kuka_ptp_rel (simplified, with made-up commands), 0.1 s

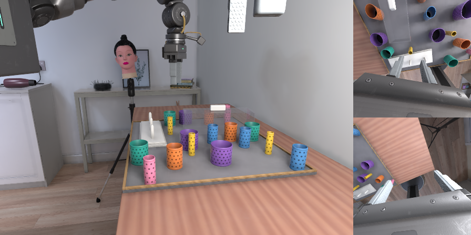R joints 124 11 -118 82 -74 36 158, 574 -136 1134, 0 0 -100, 0 -100 0, 110. L joints 125 51 -132 113 -70 14 133, 466 397 1013, 0 0 -100, -23 -97 0, 43. Torso joints 754. Camera 517 -375 1094, -6 96 -27, 100 6 -1

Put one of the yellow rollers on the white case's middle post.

R: PTP_REL {A1 0.11, A2 -0.04, A3 -0.02, A4 -0.09, A5 -0.07, A6 0.13, A7 -0.09}
L: PTP_REL {A1 -2.51, A2 0.76, A3 0.39, A4 0.36, A5 0.72, A6 -2.31, A7 -4.05}
L: GRIP(35.2)
SET_torso({t1 -1.1})
